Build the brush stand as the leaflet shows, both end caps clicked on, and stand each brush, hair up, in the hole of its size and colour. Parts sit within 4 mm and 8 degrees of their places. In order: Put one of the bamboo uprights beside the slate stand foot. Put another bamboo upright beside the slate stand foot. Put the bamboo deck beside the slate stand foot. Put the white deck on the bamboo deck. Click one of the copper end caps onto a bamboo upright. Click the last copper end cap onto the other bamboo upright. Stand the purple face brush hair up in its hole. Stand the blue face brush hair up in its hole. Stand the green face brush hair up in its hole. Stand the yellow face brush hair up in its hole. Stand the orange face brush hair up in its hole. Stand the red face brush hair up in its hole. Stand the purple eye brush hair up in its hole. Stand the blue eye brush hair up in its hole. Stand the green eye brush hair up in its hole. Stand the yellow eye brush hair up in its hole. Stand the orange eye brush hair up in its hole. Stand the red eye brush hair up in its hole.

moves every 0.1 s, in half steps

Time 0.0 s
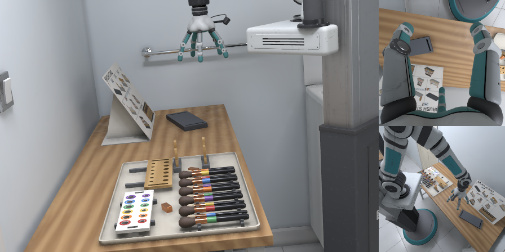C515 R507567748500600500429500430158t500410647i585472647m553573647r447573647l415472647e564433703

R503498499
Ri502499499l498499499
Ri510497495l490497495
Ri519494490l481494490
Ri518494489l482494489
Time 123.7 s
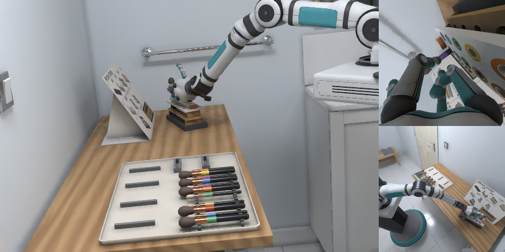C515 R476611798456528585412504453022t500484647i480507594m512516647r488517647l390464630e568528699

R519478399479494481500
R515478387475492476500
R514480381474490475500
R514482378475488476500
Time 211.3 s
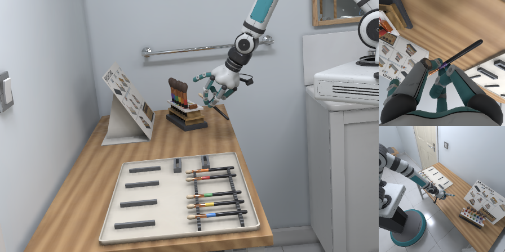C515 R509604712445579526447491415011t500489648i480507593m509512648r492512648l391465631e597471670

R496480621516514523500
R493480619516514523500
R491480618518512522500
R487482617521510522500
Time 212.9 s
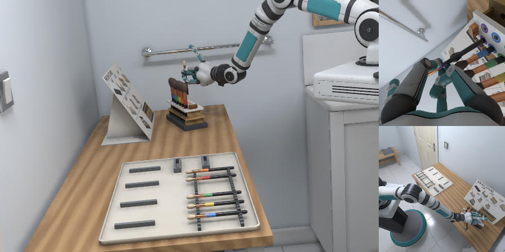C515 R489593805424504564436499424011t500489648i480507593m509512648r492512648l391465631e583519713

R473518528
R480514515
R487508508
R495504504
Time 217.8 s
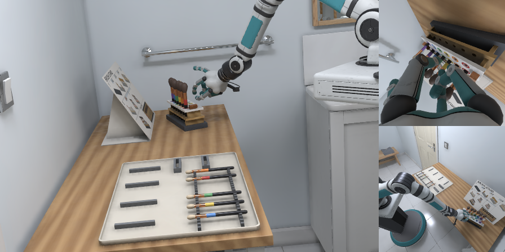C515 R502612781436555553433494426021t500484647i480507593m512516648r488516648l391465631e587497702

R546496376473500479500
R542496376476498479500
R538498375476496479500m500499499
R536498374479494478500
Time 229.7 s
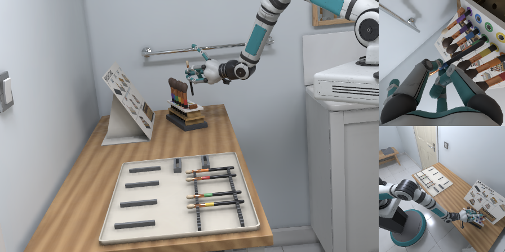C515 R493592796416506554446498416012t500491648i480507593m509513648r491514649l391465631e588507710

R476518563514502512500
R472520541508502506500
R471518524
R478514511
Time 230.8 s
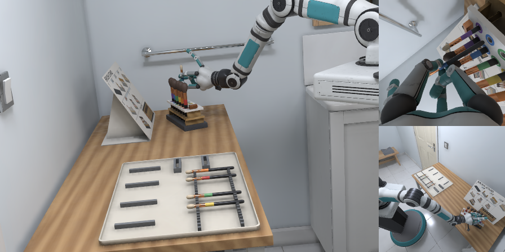C515 R485597805416501555445500416012t500491648i480507593m509513648r491514649l391465631e584524715

hold
R502496497
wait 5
R503498499
hold
hold
R503502499499500502500
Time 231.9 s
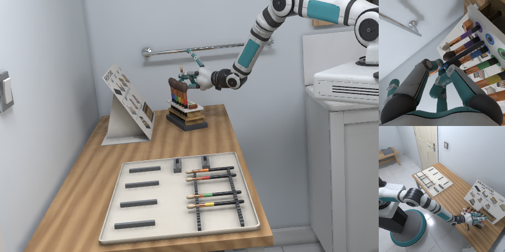C515 R485597805416501555445500416012t500491648i480507593m509513648r491514649l391465631e584524715

R504508501498500503500
R504514501498500503500
R503518499
R503526499
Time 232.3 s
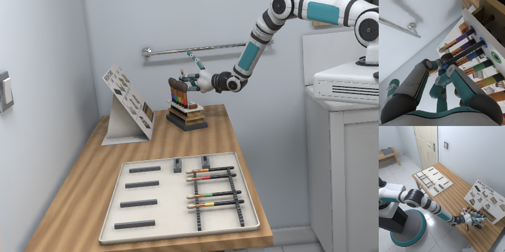C515 R486600805416500555445498416012t500491648i480507593m509513648r491514649l391465631e584527716

R503536499
R503536499495500494500
R501534498487500484500
R500526500479498471500
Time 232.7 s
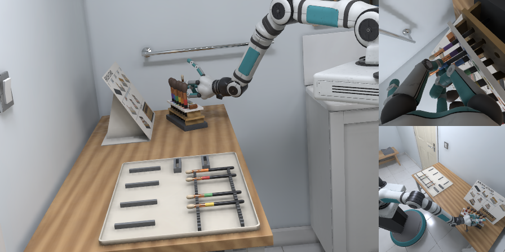C515 R486609805416507555445498416012t500491648i480507593m509513648r491514649l391465631e583530716

R500524500476498461500
R502518501478500465500
R501512498482500473500
R503504499491500484500
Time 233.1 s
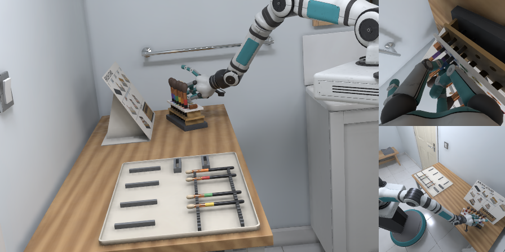C515 R485614805421535551445498416012t500492648i480507593m510513648r491514649l391465631e584524715

R503500499
hold
hold
Rt500498500m501501500r498501500
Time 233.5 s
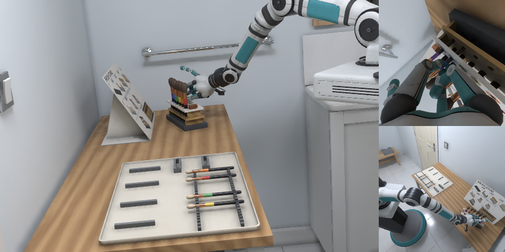C515 R485615805422537550445499416011t500492648i480507593m510513648r491514649l391465631e584523715

Rr497500500
Rt500498500r497500500
Rt500498500m501501500r498501500
Rt500498500m501501500
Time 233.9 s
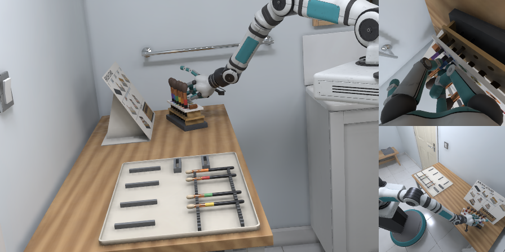C515 R485615805422537550445499416016t500489648i480507593m510514648r488514649l391465631e584523715

Rt500498500m501502500r500502500
Rt500498500r500502500
Rt500498500m500501500
Rt500498500m500500499r499502500
Rt500498500
Rm500499499
Rt500498500
Rr500500499
R508494496t500499499
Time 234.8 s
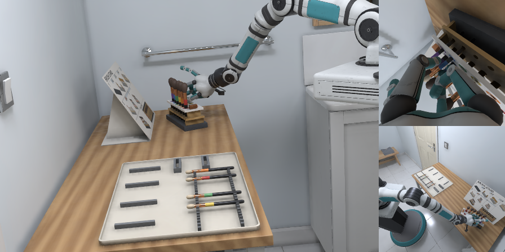C515 R485615805422537550445499416022t500484648i480507593m511515647r487518649l391465631e584523715

R517492490t500500499r501499499
R528488478498500499500r501498499
R535486463497500498500
R541482441493500495500r501499499
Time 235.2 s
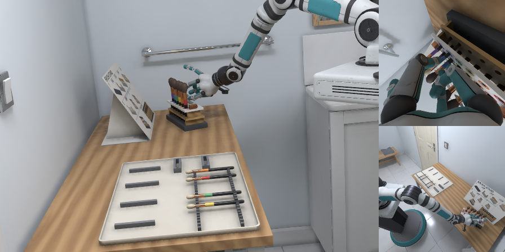C515 R490613800422538550445498416021t500484647i480507593m511515647r488516648l391465631e585516713

R543480420490498490500r501499499
R540478399486496488500
R538480385486496485500
R535482376484496484500
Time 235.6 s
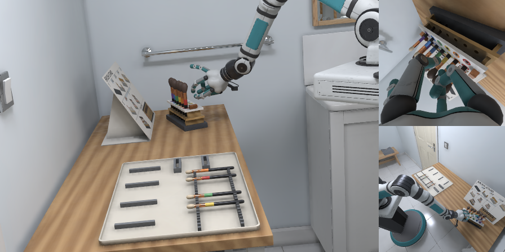C515 R499609780425549545446495416020t500484647i480507593m511515647r489515647l391465631e589499705

R533484372485494483500
R528486371485494483500
R527488370485492483500
R524490371486492481500
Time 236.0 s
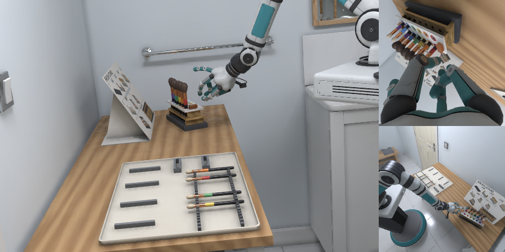C515 R506607752431562537449493414020t500484647i480507593m511515647r489515647l391465631e592484691

R521492371488490482500
R518494369488488482500
R516496368491488482500
R512498367492486480500
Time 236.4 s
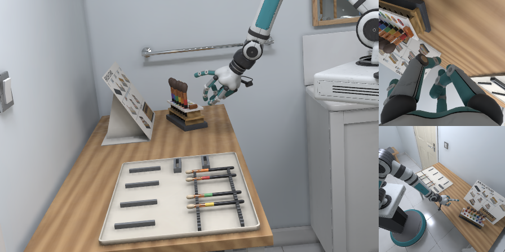C515 R510606725437573527454494411020t500484647i480507593m511515647r489515647l391465631e595474678

R509500368491486482500
R508502369492484480500
R506504368494484481500
R502506367494482481500
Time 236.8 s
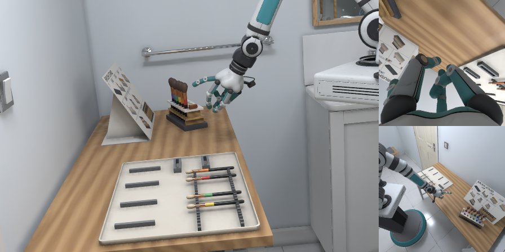C515 R512607697446582517463495407020t500484647i480507593m511515647r489515647l391465631e597469666

R500508366495482479500
R496508368496482481500
R494512365496480481500
R492516363498482479500
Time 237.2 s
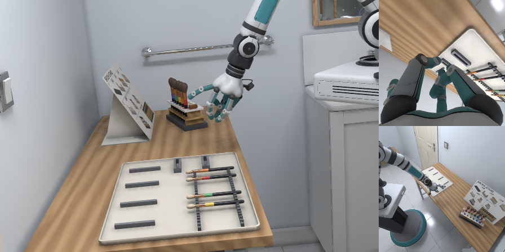C515 R511609669457590508475497403020t500484647i480507593m511515647r489515647l391465631e596469655

R492516363498482479500
R488514366498482482500
R486516369498484482500
R484518372499486480500
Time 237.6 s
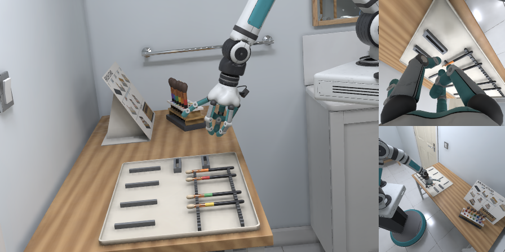C515 R509613640470595504487500401020t500484647i480507593m511515647r489515647l391465631e590472644

R482518371499486480500
R479520372498488482500
R478520373498490482500
R477522375498492482500
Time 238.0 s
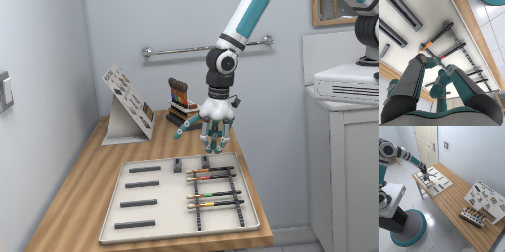C515 R505617612485599502496501400020t500484647i480507593m511515647r489515647l391465631e582481632

R476522376499492484500
R476526384497494486500
R478528395497496486500
R481530419497496491500
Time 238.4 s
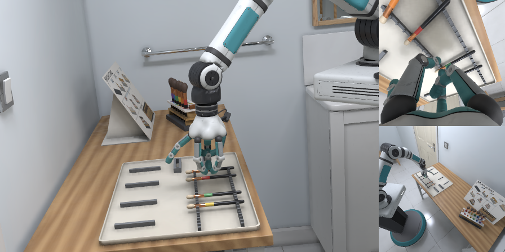C515 R501623587496600501500501400020t500484647i480507593m511515647r489515647l391465631e574494619

R487530442497498493500
R493524471
R500516490
R501506498
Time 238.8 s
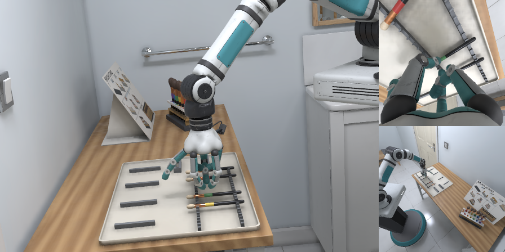C515 R499629579500600501501501400020t500484647i480507593m511515647r489515647l391465631e570502615

hold
hold
R502498501
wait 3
R501498503
hold
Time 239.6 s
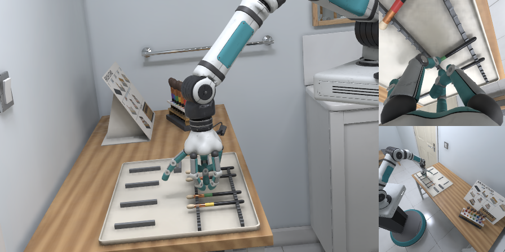C515 R498629579500600500501500400020t500484647i480507593m511515647r489515647l391465631e570502615

hold
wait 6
R503506499
R503514499
R503524499
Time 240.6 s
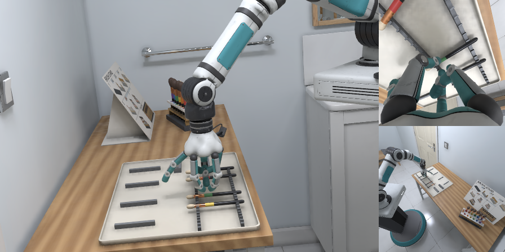C515 R498631579500600500501500400020t500484647i480507593m511515647r489515647l391465631e569503614

R502528501
R503526502
R502518501
hold
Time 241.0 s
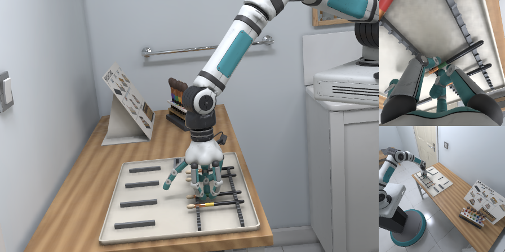C515 R498636579500600500501500400020t500484647i480507593m511515647r489515647l391465631e568507613

hold
hold
Rt500503500m499499500r501499500
hold
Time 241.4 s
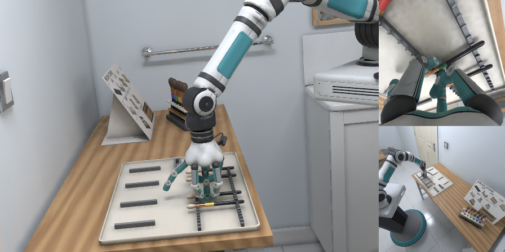C515 R498637579500600500501500400018t500485647i480507593m511514647r489515647l391465631e568507613

Rm499499500r501499500
Rt500503500m499499500r501499500
Rm499499500r501499500
Rt500503500m499499500r501499500
Rt500503500m499499500r501499500
Rm499499500r501499500
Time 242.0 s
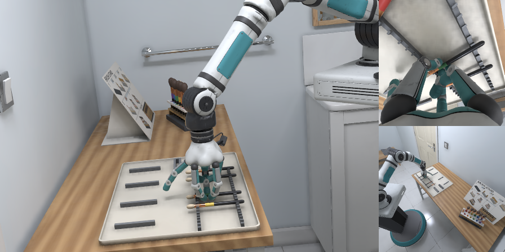C515 R498637579500600500501500400013t500489647i480507593m509513647r491513647l391465631e568507613

Rt500503499m499499500r501499500
R503500499t500503499r501498500
hold
Rm499498500
R503498499
R503490499t500503499r500498500
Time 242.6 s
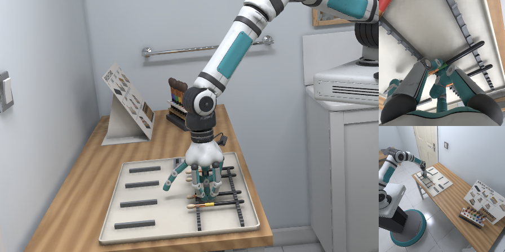C515 R498637579500600500501500400011t500489648i480507593m509512647r491512648l391465631e568507613

R503482502m500498500
R503472509t500504499
R504464519t500505498r500498500
R506458541499502504500t500506497m500498500
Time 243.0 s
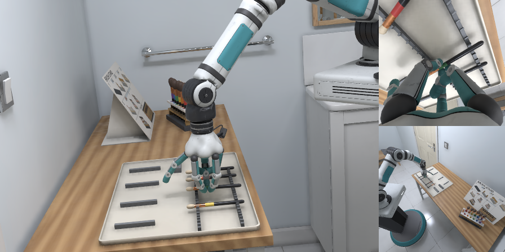C515 R499631581499600500501500400011t500490648i480507593m509513648r491513649l391465631e569503615

R509462564498506506500
R512468591499508509500
R514474607499510512500
R514478614498510513500
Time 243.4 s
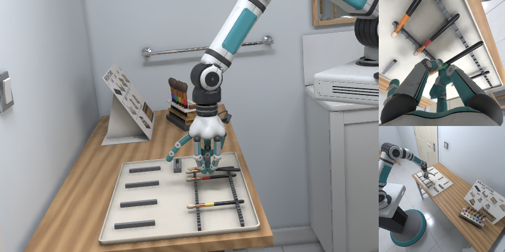C515 R501624601491600499495498400011t500491647i480507593m509513649r491513649l391465631e574491625

R514478617500512514500
R514478617500512514500
R514478617500512517500
R511480617500514517500
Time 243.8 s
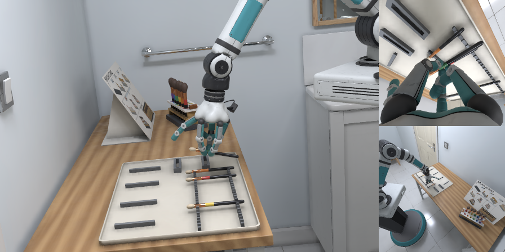C515 R503620627479598499486496401011t500491647i480507593m509513649r491513649l391465631e579481637

R511480614500514517500
R511480614501514520500
R511478614502516521500
R510478616502516521500
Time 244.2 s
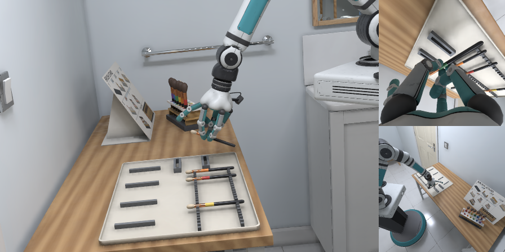C515 R504616651466594502476493403011t500491647i480507593m509513649r491513649l391465631e585475648

R508480615502516521500
R507480617504516522500
R506478618506516523500
R505476620506516523500
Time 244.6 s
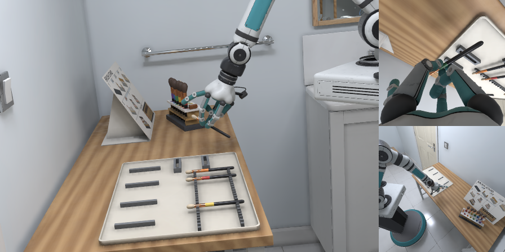C515 R504612676451587509466491406011t500491647i480507593m509513649r491513649l391465631e590473658

R505476623506516523500
R504478624509514523500
R502478623511514522500
R502478620513514524500
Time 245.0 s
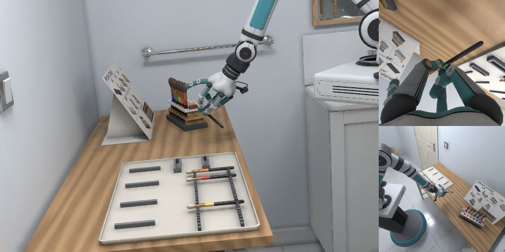C515 R504607702439577520458490410011t500491647i480507593m509513649r491513649l391465631e592473668

R501478618513514526500
R500480616515514525500
R498480615515512525500
R497480617515510525500
